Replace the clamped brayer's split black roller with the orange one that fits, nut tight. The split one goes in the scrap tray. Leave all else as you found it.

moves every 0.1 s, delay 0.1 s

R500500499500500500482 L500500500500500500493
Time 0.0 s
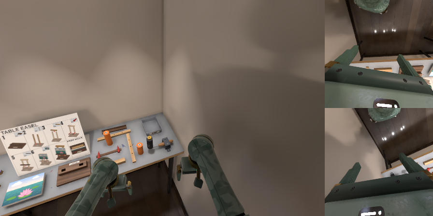C542 R532667324500600500400500492110e552619255 L451689317501600500400501492110e435619247

R498500488500490500500 L497500501500513500500
R496500470500475500472 L492499504500533500493
R494499455500464499500 L487499506500547501500
R493499448500458500478 L486499506500554500493
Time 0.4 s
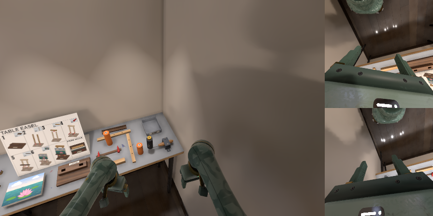C542 R531667315500600500405500468071e554620250 L448689318500600500403500525096e432618248

R493500446500455500500e534502467 L486499507500556500500
R492501446500455500484e537499472 L486500507500556500492
R493501450499458500500 L486500508499556500500
R493500455499463500500 L486499508499556500493
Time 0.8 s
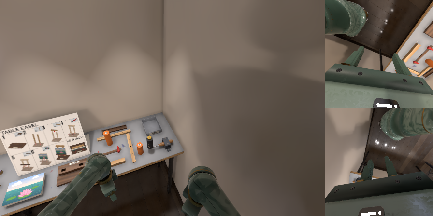C542 R528667292500600500445501416032e568621236 L442689321500600500454500589081e421614254

R495500468499474500500 L486499507500556500500
R498500486500488500500 L486500507500556500493
R499500497 L485500507500557500500
L486500508499556500494
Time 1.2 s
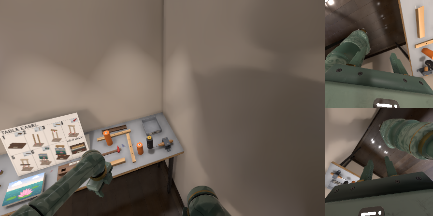C542 R526667281500600500474501404032e576620231 L436689325499600500536500593067e413610260

R500500500 L487500507499553500500
L487499506500550499500
L491499504500536499500
L496499502500516500500
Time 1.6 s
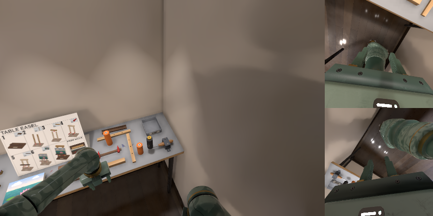C542 R526667281500600500474500404032e576620230 L430689327500600500591500542061e409605264

hold
hold
hold
R500500500
B501501499
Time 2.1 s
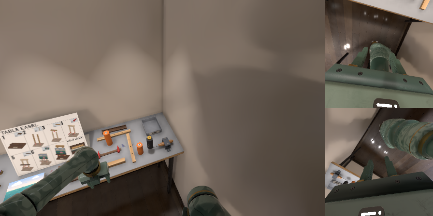C542 R526667281500600500473500404032e576620230 L430689328500600500593500536061e408605265

B503502495
B507504490
B511507486
B514509482
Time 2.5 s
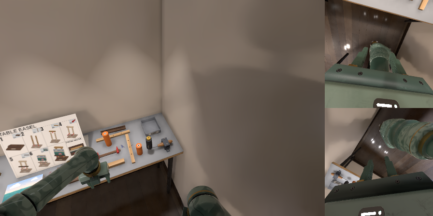C542 R526667281500600500473500404032e576620231 L430689328500600500593500536061e408605266

B517510477
B520512473
B523514469
B526515466
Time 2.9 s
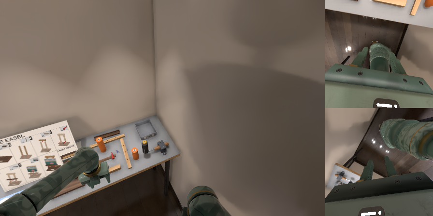C542 R526667281500600500473500404032e576620231 L430689328500600500593500536061e408605265

B528517463
B530518460
B531518458
B533519457
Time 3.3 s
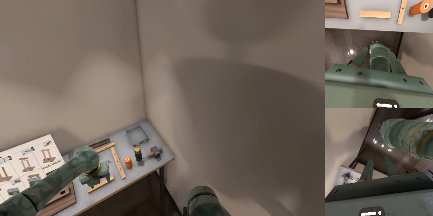C542 R526667281500600500473500404032e576620231 L430689328500600500593500536061e408605265

B533520456
B533520455
B534519455
B534519456
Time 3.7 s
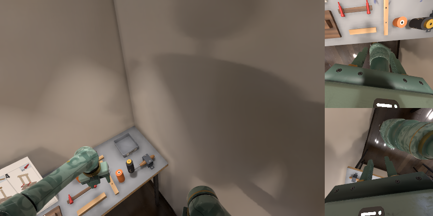C542 R526667281500600500473500404032e576620230 L430689328500600500593500536061e408605265

B532519457
B531519459
B530518461
B528517463
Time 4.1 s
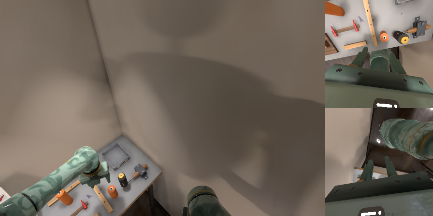C542 R526667281500600500473500404032e576620230 L430689328500600500593500536061e408605265

B525515466
B523514469
B521512472
B518510476
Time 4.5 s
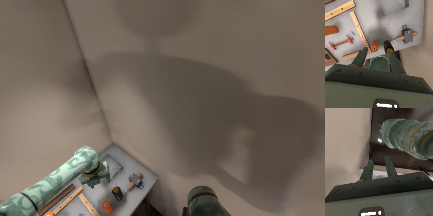C542 R526667281500600500473500404032e577620230 L430689328500600500593500536061e408605265

B514509481
B511507485
B508505490
B504502495
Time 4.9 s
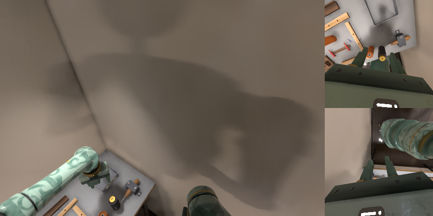C542 R526667281500600500473500404032e577620230 L430689328500600500593500536061e408605264

hold
hold
hold
hold
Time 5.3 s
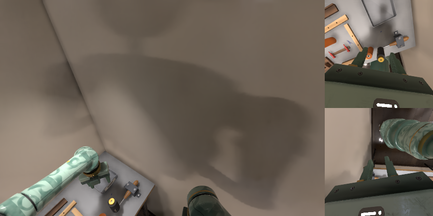C542 R526667281500600500473500404032e576620231 L430689328500600500593500536061e408605265

hold
hold
hold
R501502499
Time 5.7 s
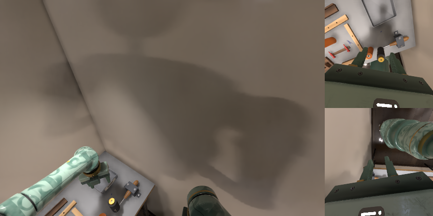C542 R526667281500600500473500404032e577620230 L430689328500600500593500536061e408605265

R500504499e499505499 Le497504499
R500506500e498508499 L500499500
R499507500e499509499 Le495507498
R500508500e499508500 Le495507499
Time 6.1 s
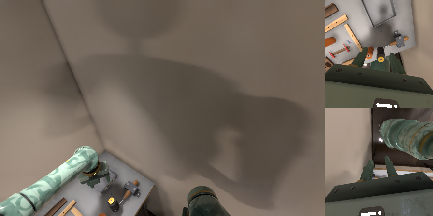C542 R526667281500600500473500404032e576620230 L430687328500600500593500536061e407604265

R500510500e499510499 Le495508499
R500511500e499512499 Le494509499
R500512500e499514499 Le494511499
R500514500e500515499 L500499500e493512499
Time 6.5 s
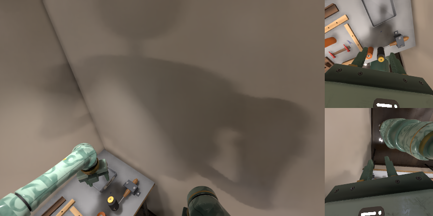C542 R526668281500600500474500404032e576620230 L430683328500600500593500536061e405603264

R500516500e500516499 Le493512499
R500517499e500517499 Le493513499
R500517499e499518499 Le493514499
R500518500e499519499 Le492514500
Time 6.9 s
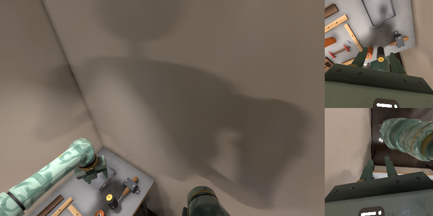C542 R526668281500600500473500404032e576620230 L430676328500600500593500536061e402602263

R500519500e499520500 Le492514501
R500521500e500521500 Le492515501
R501521500e500521499 Le493515501
R501521500e500521499 Le493515501
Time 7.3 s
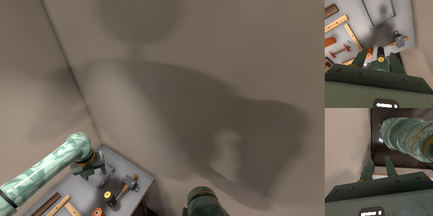C542 R526668281500600500473500404032e576620229 L430667328500600500593500536061e398600263

R500522499e500521500 Le493515502
R500523499e500521500 Le493515502
R500523500e500521500 Le494514503
R500523500e500521500 Le494514503
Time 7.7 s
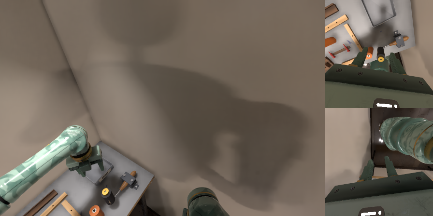C542 R526668281500600500473500404032e576620229 L430657327500600500593500536061e395597263

R500523500e500521500 Le494514504
R500521500e499521499 Le494513504
R500520500e499521499 Le494512504
R500520499e500520499 Le494512505
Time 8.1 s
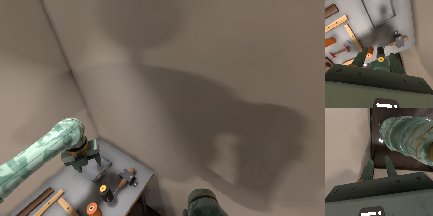C542 R526669280500600500474500404032e576620228 L430648327500600500593500536061e392594264

R500520499e500520499 Le494512505
R500519500e499520499 Le494511505
R500519500e499520500 Le494511505
R500519500e499520499 Le494510506
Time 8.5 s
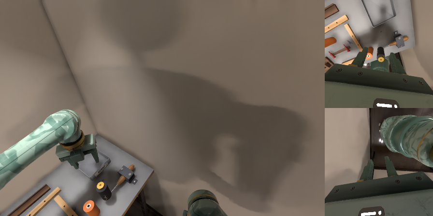C542 R526669279500600500473500404032e575620227 L430639326500600500593500536061e390590266

R500519500e499520499 L500500500e494510506
R500518499e498520499 Le494510506
R500517499e498520498 Le494510506
R500515500e497520498 Le494509506
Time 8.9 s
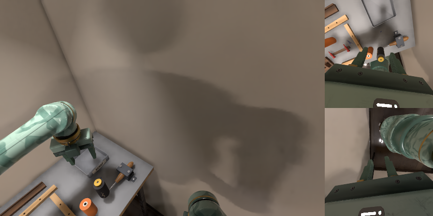C542 R526669278500600500473500404032e575620226 L430631325500600500593500536061e387586267

R500513500e498517499 Le495507506
R501513500e499514499 Le496506505
R501512500e499511499 L500500500e497504504
R500510500e499509500 Le497504503
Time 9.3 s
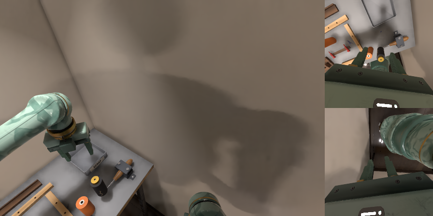C542 R526667277500600500474500404032e574620224 L430623324500600500593500536061e385581268

R500508500e499508500 L500501500e498504502
R500506500e499507499 Le498503502
R500505500e499505499
R500504499e499503499
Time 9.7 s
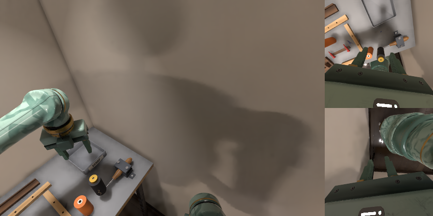C542 R526667277500600500474500404032e574620223 L430619324500600500593500536061e384579269

R500502499e499502499
hold
hold
L501501499500503500500
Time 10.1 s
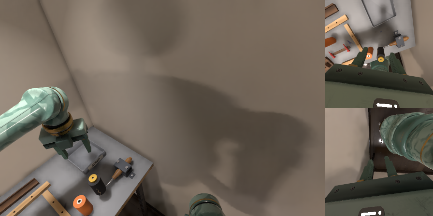C542 R526667277500600500474500404032e573620223 L430618323500600500593500536061e384578269

L505505493500519500500
L509508487500537500500
L511511484500549500500
L513512483500554500500e508521489
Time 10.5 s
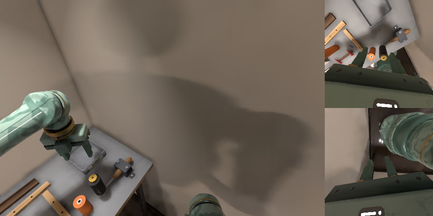C542 R526667276500600500474500404032e573620223 L432620321500600500600500508061e384581268

L513512482500555500500e510523488
L512512482500554500500e509521488
L511511484500549500500e508518490
L510509487500541500500e508514492
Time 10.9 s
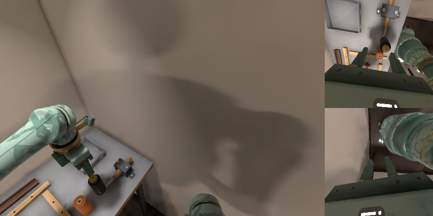C542 R526667277500600500474500404032e573620223 L437626313500600500574500433061e388590263

L506505493499524500500e505508496
L502501498500508500500
L500500500500501500500
hold
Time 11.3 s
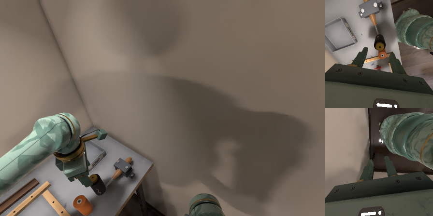C542 R526667277500600500474500404032e573620223 L440628310500600500542500409061e390594261

L500502500500500500486
L503513500
L506524500499500501485
L505523500
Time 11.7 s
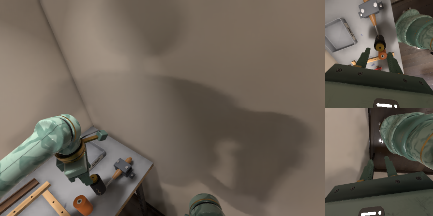C542 R526667277500600500474500404032e573620223 L441630310501600500542500409047e391596260

L502515500
L500507500
hold
hold
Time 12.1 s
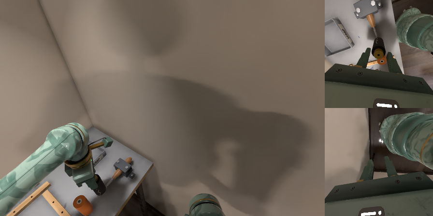C542 R526667277500600500474500404032e573620223 L442638310500600499542499409046e395600257

L500499500501499500460
L500500499501499500460
L500500499500500500465
hold
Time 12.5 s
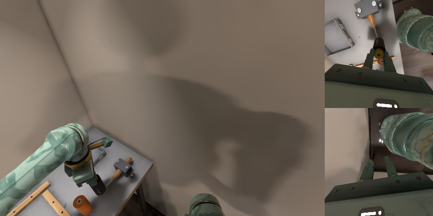C542 R526667276500600500474500404032e573620223 L442638310500600500543500410025e395600257

hold
hold
L500500499500476499500e500500500
L500500499500451499500
L500500499500441500500e495494502
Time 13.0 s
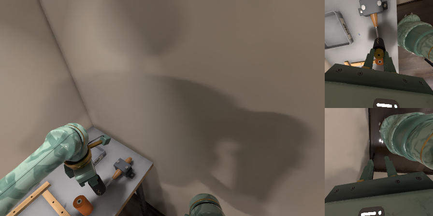C542 R526667276500600500474500404032e573620223 L442637310500600500563500423025e395600257

L500500500500441500500
L500500500500441500500e496495502
L500500500500441500500
L500500500501441500500
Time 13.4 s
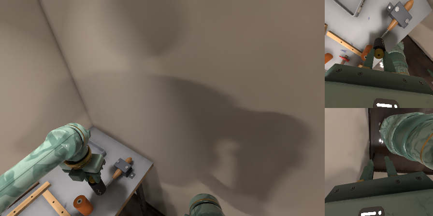C542 R526667277500600500474500404032e573620223 L442638310500600500600500500025e393598258

L500500500501441500500e496496501
L499500500500441500500
L499500500500441500500e497497501
L499500500501441500500
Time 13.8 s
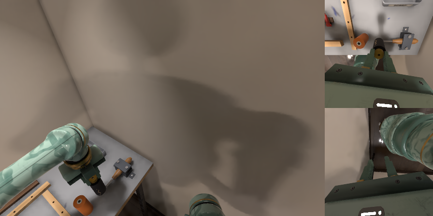C542 R526667277500600500474500404032e573620223 L442638310500600500563500578025e391595260

L499500499501441500500
L499500499501440500500e496496501
L499500499500442500500
L499500499500441500500
